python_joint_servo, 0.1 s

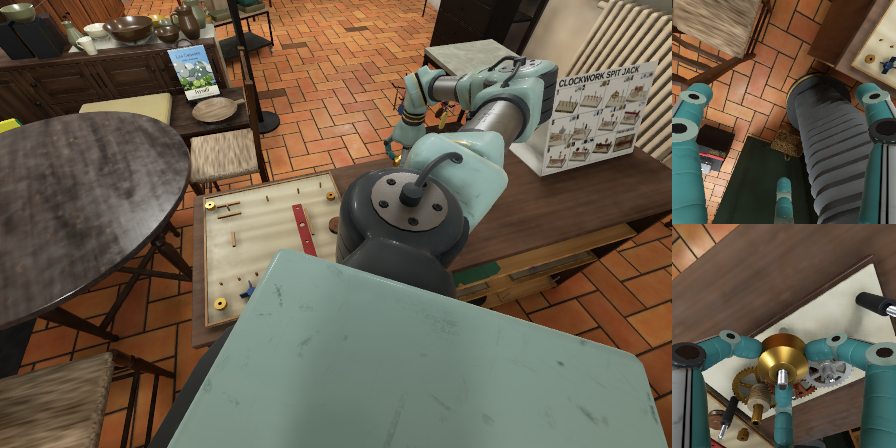R joints 93 115 -117 70 -104 78 -44, 69 -768 89, 0 0 -100, -91 42 0, 43, tips 0 -31 135, 25 15 132, -25 14 132. L joints 112 20 -94 91 -107 114 -56, 488 56 375, 0 0 -100, 0 -100 0, 142, tips 0 82 147, 71 -41 147, -71 -41 147. Torso joints 392. Base. Head -71 53. Camera 48 -74 658, 19 -57 -80, -95 -33 0
right.servo_j([1.625, 2.009, -2.048, 1.221, -1.823, 1.364, -0.767])
right.gripper.move(0.043)
right.move_thumb(0.000, -0.031, 0.135)
right.move_index(0.025, 0.015, 0.132)
right.move_middle(-0.025, 0.014, 0.132)
left.servo_j([1.949, 0.344, -1.632, 1.590, -1.875, 1.998, -0.985])
left.gripper.move(0.142)
left.move_thumb(0.000, 0.082, 0.147)
left.move_index(0.071, -0.041, 0.147)
left.move_middle(-0.071, -0.041, 0.147)
torso.move(0.392)
base.move(0.000, 0.000, 0.000)
head.move(-1.239, 0.925)

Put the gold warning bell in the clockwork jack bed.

right.servo_j([1.626, 2.010, -2.052, 1.222, -1.822, 1.361, -0.765])
right.gripper.move(0.029)
right.move_thumb(0.000, -0.031, 0.134)
right.move_index(0.025, 0.014, 0.132)
right.move_middle(-0.024, 0.013, 0.131)
left.servo_j([1.950, 0.345, -1.632, 1.591, -1.875, 1.998, -0.985])
